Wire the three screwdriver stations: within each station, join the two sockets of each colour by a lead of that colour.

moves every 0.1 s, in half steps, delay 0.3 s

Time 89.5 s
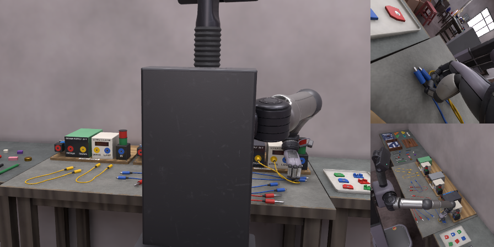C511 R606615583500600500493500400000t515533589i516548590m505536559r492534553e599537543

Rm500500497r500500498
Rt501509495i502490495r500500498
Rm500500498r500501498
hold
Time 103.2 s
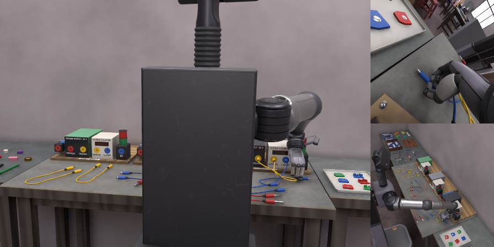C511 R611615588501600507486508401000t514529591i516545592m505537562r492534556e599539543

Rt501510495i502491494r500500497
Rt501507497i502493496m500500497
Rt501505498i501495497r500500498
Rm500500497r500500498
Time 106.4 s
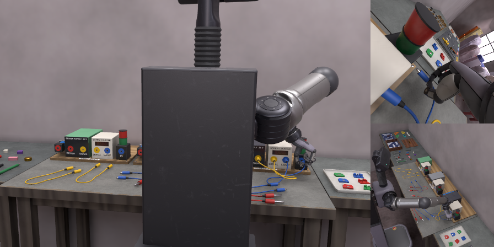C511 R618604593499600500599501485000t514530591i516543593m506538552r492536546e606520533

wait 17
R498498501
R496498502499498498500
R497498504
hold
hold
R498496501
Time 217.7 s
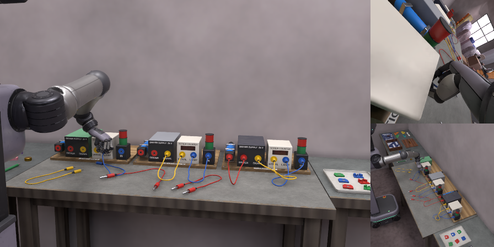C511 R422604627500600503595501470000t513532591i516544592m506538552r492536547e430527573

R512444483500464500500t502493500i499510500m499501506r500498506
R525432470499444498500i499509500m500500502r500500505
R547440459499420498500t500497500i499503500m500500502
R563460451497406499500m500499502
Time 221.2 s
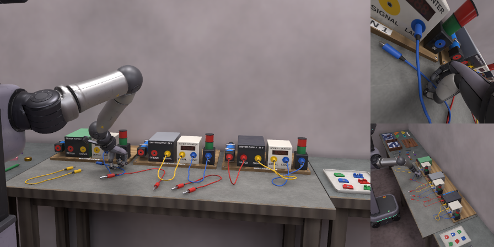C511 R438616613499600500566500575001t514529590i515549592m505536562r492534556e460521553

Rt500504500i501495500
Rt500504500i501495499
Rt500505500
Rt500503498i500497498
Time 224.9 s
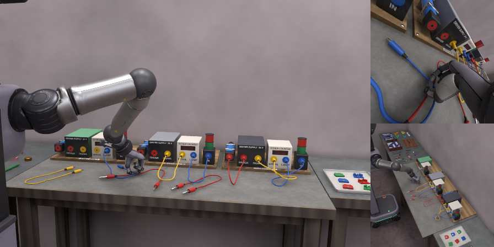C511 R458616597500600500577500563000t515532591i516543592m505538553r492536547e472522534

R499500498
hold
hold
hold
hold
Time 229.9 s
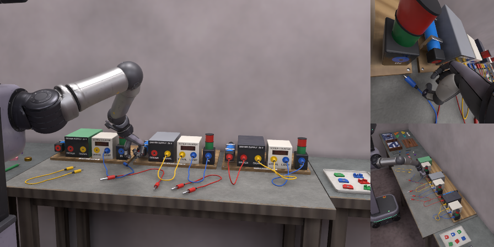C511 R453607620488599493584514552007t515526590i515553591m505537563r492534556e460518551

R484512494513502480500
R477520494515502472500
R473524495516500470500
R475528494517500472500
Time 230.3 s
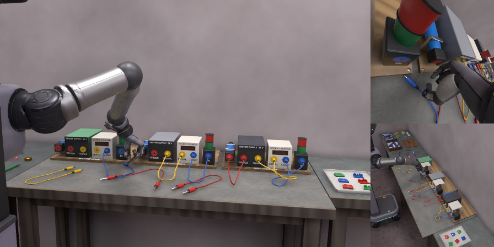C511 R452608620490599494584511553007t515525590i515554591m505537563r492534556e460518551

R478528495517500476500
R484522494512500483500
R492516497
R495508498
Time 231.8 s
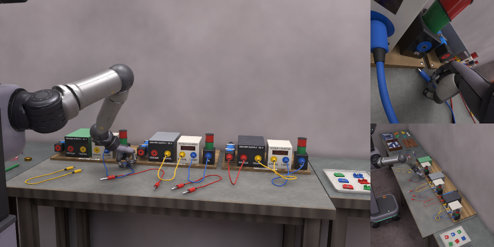C511 R448615619512599507584486552002t515529590i515550591m505537563r492534556e452520560

Rt500500499i500498499
Rt500503498i500497497m500500498r500500498
Rt501505498i501495497m500500497
Ri501496498r500500497
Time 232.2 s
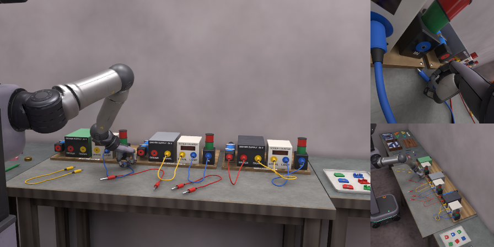C511 R448615619512599507584486552000t515530590i516545592m505537563r492534556e452520559

Ri501495498m500500497
Rt501506497r500500498
Ri501494497m500500498r500501498
R498500501
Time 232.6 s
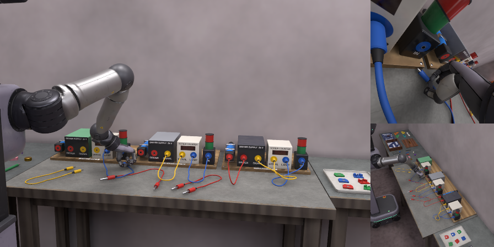C511 R448615619512599507584486552000t514531590i516545592m505537560r492534554e452520559

Rt501507497i501492496m500500498r500501498
Rt501508496i501492495m500500498
hold
Rt502510495i502491494m500500498r500500499
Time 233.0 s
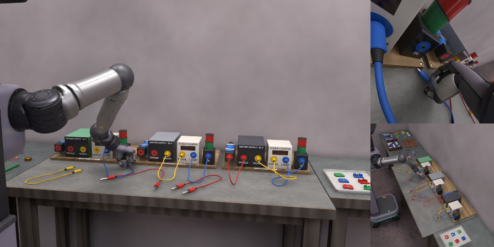C511 R448615619512599507584486552000t515531590i516545592m506537558r492535551e452520559

hold
Rt502511494i502490493r500501498
hold
Rt502512493i502489492m500501498
hold
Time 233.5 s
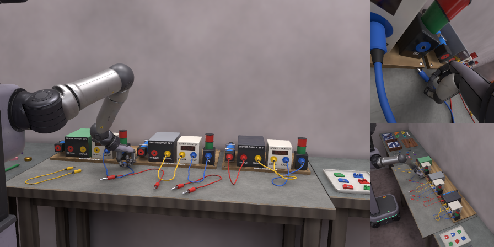C511 R448615619512599507584486552000t514531590i516545592m506537555r492535549e452520559

hold
Rt501506497i501494497
Rt500500501i500499500m500499501
R498498501t500498500i500502500
Rt500497500i500503500
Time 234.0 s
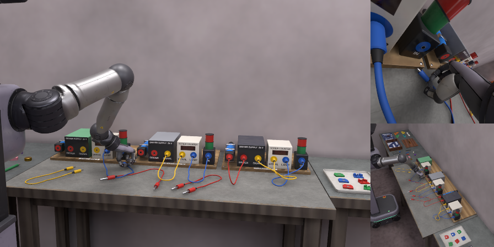C511 R448615619512599507584486552000t515531590i516545592m506538553r492536548e452520559

Rt500495500i500505500
Rt500494500i499507500m500500502r500499502
Rt500497500m500500505r500499504
Rm500499506r500499505
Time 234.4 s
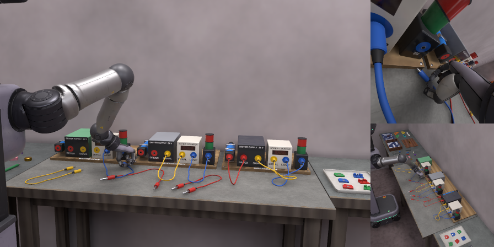C511 R448615619512599507584486552000t515530590i516546592m506537554r492536548e452520560

Ri499502500m500500505r500499504
Rm500500504r500499504
hold
hold
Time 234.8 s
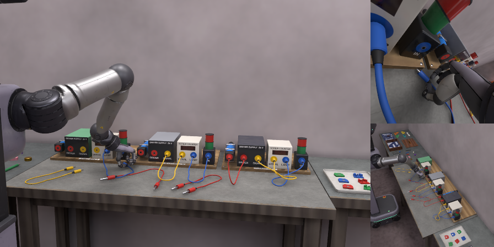C511 R448615619512599507584486552007t515525590i516553592m506537558r492535551e452520560

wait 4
R497500499t500505500i501495500
R496500500
Rt500504500i500495500
Rt500502500i500495500
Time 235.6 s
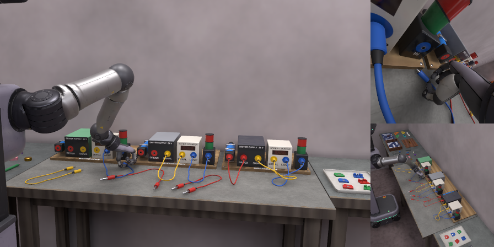C511 R448615619512599507584486552007t515525590i515554592m506537562r492534555e452520560

Ri500495500
Rt500502500i501495499
Rt500501500i500499499
Rt500503498i501496497m500500499r500500499
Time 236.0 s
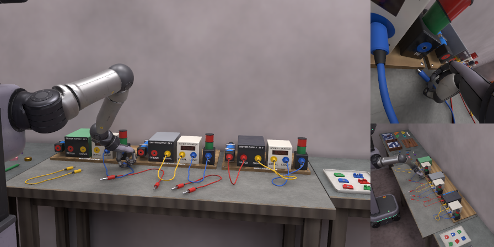C511 R448615619512599507584486552000t515530590i515548592m506537562r492534555e451520560

Rm500500498r500500498
Ri501496498
Rt501504498m500500498r500500498
Ri501495498m500500498r500500498
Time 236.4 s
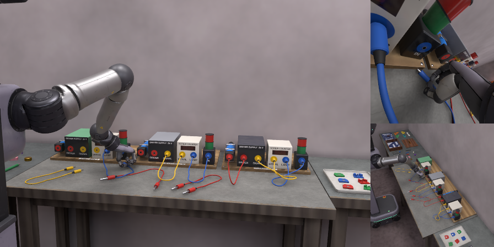C511 R448615619512599507584486552000t515531590i516546591m506537562r492534555e452520560

Rt501505498m500500498
Rt501506497i501494497m500500498r500501498
hold
Rt501508496i501493496m500500498r500501498
hold
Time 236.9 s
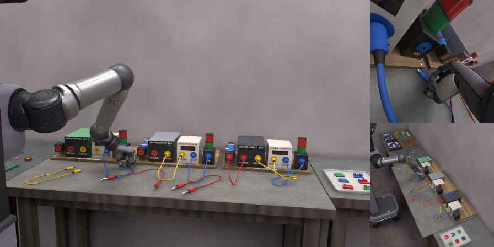C511 R448615619512599507584486552000t515530590i516545592m506537559r492534552e452520560

Rt501509495i501491495m500500498r500500498
hold
Rt502511494i501490494m500501498
R500500500
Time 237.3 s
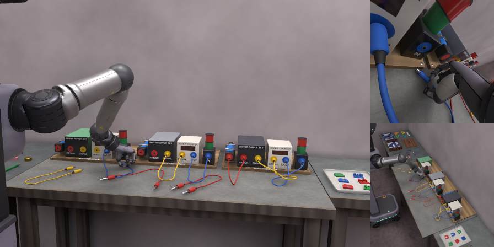C511 R448615619512599507584486552000t515530590i518545592m506537557r492535550e452520560

R498492496t502512494i502490494m500501498r500501499
R497480490500504500500
R493458477498514501500
R486436458495528503500t502512493i502489493r500500499
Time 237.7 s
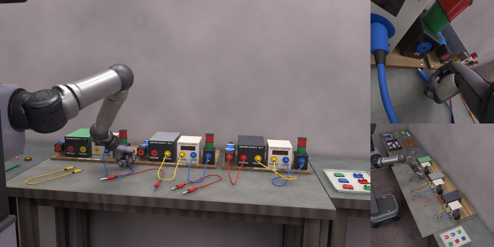C511 R448615619512599507584486552000t515530590i516544592m506538554r492535549e452520560

R474422437491548504500i502488492m500500499
R460422417488566508500t501510495i502490493e499460480
R448444425487580511500
R449474456487574511500
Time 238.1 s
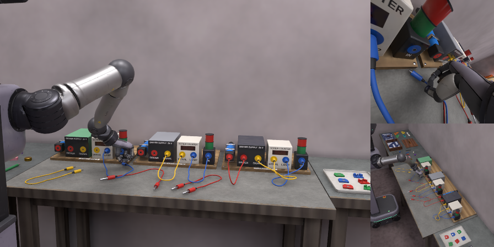C511 R447608615511599505589488544000t515534589i516542591m506538553r492536548e452517558

R465494484i502489493
R481502498495522504500
hold
R496500497500502500500t501508496i502492495m500500499r499501499
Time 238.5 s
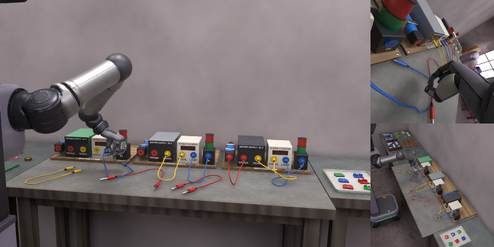C511 R439600604506600495600495506000t515534589i516542591m506538553r492536547e451512556

Rt500503499i501497498m500500498r499501498
Rt500500499i501499499m499500500r500501500
Rm500500502r500499502
R506500508501496502500t500499500i500501499m500499504r500499503
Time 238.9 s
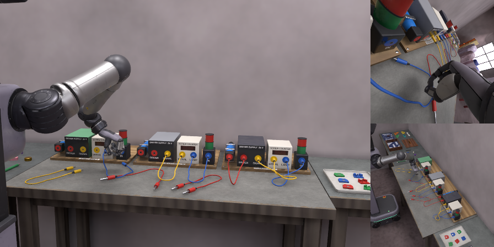C511 R438600604504600494600496500000t515534590i516542591m506538552r491536547e449513558

R518502518501490506500t500495500i499506500m500499506r500499504
R534506537503476514500t500492501i498511501m500499507r500499504
R548510552503462525500t500492501i498511501m500499507r500499505
R556514560503452530500m500500505r500499504
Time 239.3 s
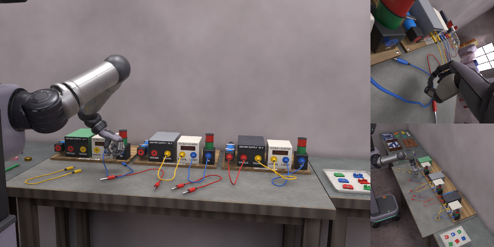C511 R438600605504600494600496501000t515533589i517543591m506537554r491536548e449513558

R555518558502448530500t500498500r500499504
R545522547500454527500i499500500
R533524535501466520500t500501500
R519522522499478512500
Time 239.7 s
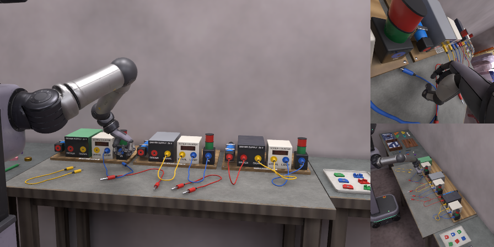C511 R446602613492599495597509522008t515525590i515554592m505536562r491534554e455515554

R508518512501488506500
R502512504
R498506501
hold
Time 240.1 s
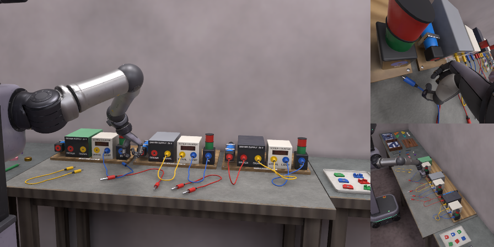C511 R451606619482598491590520539007t515525590i514554592m505537562r491534556e460520551

hold
hold
hold
hold
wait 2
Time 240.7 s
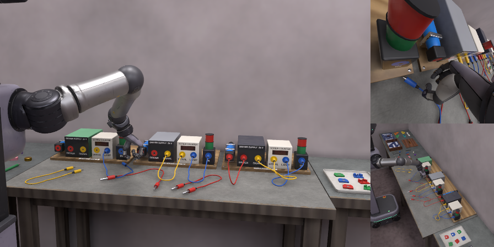C511 R451608620481598492589521541007t515526590i514554592m505537562r491534556e461521552

R485512496505500487500
R472524493510500475500
R463536493514498469500
R466540494515498471500
R479532497510498480500
R490522498
R496510497
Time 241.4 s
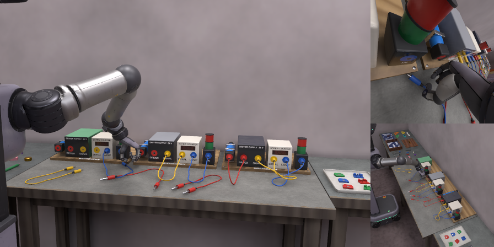C511 R448611619491600495590510542007t515526590i514554592m505537562r491534556e457521555

R497504499
hold
Ri500499500
hold
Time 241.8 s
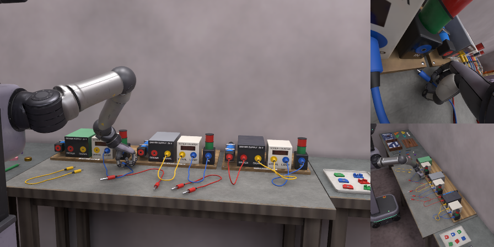C511 R446616619500600500591500542007t515526590i515554592m505537562r491534556e453522559

hold
R497498499t500504500i501495500
R497496499
R497494499i501495500
Rt500502500i500495500
Rt500502500i500495500
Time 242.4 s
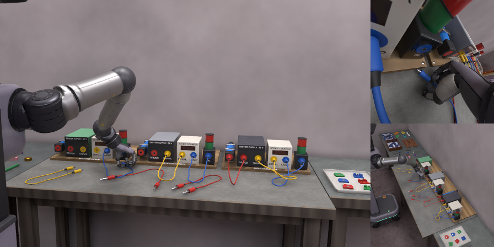C511 R446616619500600500591500542004t515527590i515551591m505537562r491534556e453522559

Rt499502500i500495500
Rt500500499i500499499
Rt501505496i501495496m500500498r500500498
Rt502510494i502491494m500500497
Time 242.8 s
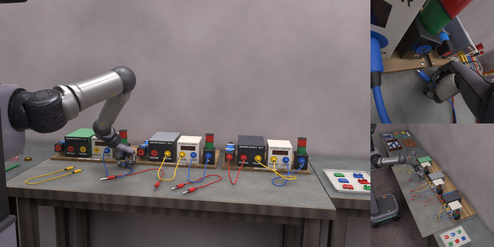C511 R446615619500600500591500543000t515530591i516546592m505537562r491534556e453522559

Rt501512494i502489493r500500497
Ri502490494m500500497
Ri502490494m500500497r500500498
Rr500500498
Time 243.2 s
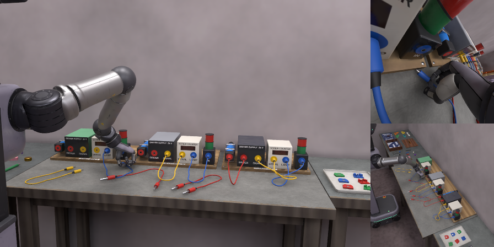C511 R446615619500600500591500543000t515531589i516545591m506537560r491534554e453522559

Ri502489494m500500497r500500498
hold
Rt502511494m500500497r500501498
hold
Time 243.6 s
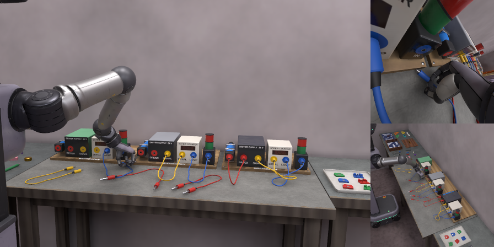C511 R446615619500600500591500543000t514531590i516544591m506537557r491534551e453522559

hold
R496486493500502500500t502512494m500501498r500501498
R495470485500506500500
R490446467500518500500
R484426450502532499500
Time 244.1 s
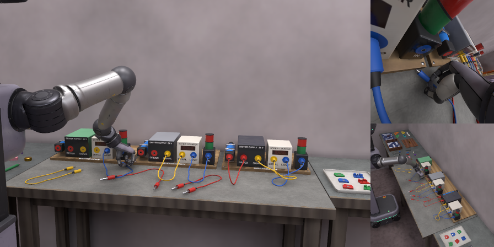C511 R446615619500600500591500543000t514531590i516544591m506537554r491535549e453522559

R469418428503550501500
R456426419503564501500
R449460449500572500500
R450496493500574500500
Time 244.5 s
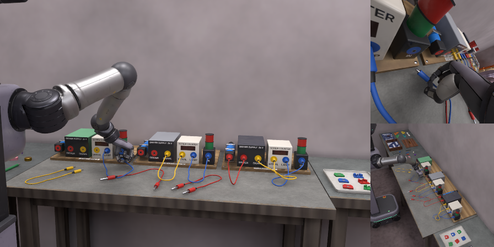C511 R445608615500600500594500535000t514531590i516544592m506538552r491536548e455518556

R464520540500562500500
R482526564500548500500
R497518562500530500500
R502512546
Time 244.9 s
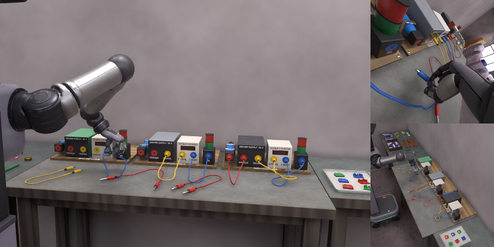C511 R438600606500600502600500498000t514532590i516544592m506538552r491536548e452513557

R502504526502506499500
R500502513
hold
hold
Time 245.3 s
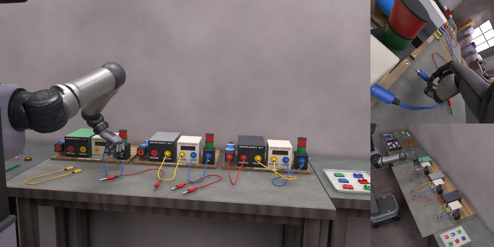C511 R436604616500600501597500476000t514532590i516544592m506538552r491536548e444520565

hold
hold
hold
hold
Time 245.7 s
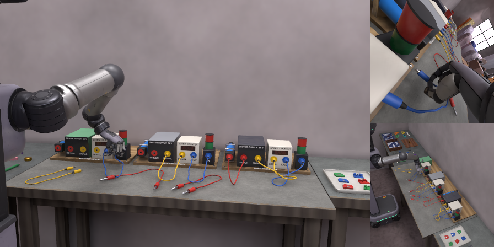C511 R437604618501600502597500475000t514532590i516544592m506538552r491536548e443521566

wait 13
Ri503488492r500501499
hold
hold
hold
R499496507502498499500
R498496514502496499500
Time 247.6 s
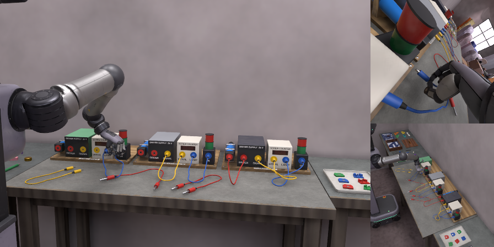C511 R437604618501600502597500475000t514532590i516544592m506538552r491537547e443521566

R499496521
R498498523
R502498526
R502498528
R502498521
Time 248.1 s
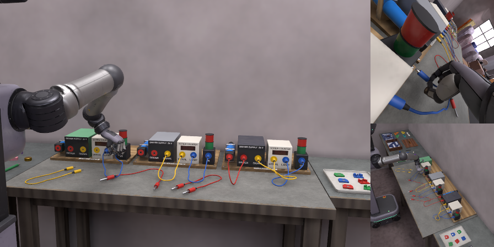C511 R437604619501600503597500477000t514532590i516544592m506538552r491537547e442521566

hold
hold
hold
R500498509
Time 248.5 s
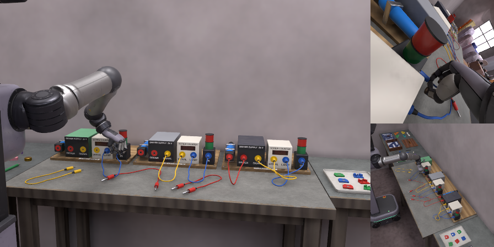C511 R437604623501600502597500477000t514532590i516544592m506538552r491537547e440523568

hold
hold
hold
R495498513t504515491i503486490
R494496519i504485490
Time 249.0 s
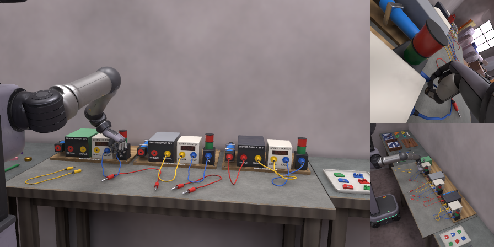C511 R437604624501600502597500477000t513532590i516544592m506538552r491537547e440523568

R494496523i503485489
R494496525t504516491
hold
R495496518503498501500
hold
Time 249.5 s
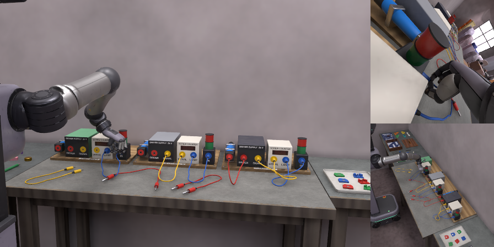C511 R437604625501600502597500477000t513532590i516544592m506538552r491537547e439524569

hold
R499498512i504483488
R500498504
R500498500
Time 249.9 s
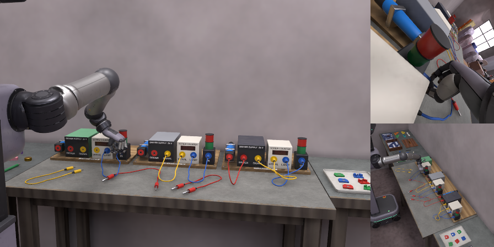C511 R437604625501600502597500477000t512533591i516545592m506538552r491537547e438524569

R501500497
hold
R499498498
hold
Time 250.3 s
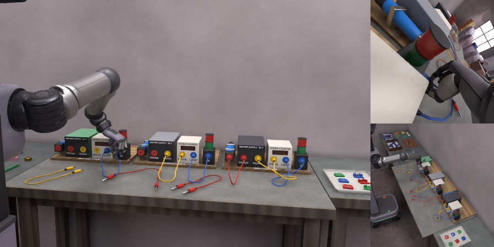C511 R437604625501600503597500477000t512533591i516545592m506538552r491537547e439524568

hold
hold
Rt503513491i503486490m500500501r500499501
R497492499t502504496i501495495m500499504r500499504
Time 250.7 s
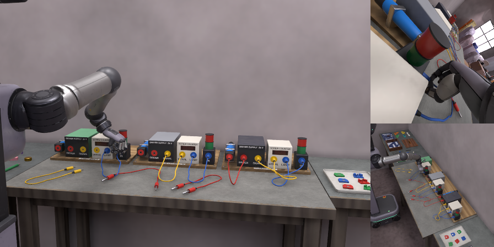C511 R437604625500600503597500477000t513533591i516545592m506538552r491537547e440523568

R495480494t501494500i499507499m500500505r500499506
R486462489500504500500t501490500i499512499m500499505r500498507
R464446476500510500500t501489501i499512500r500498506
R437438462498516501500t500493500i499507500m500500505r500499503
R404446449497524499500t500498500
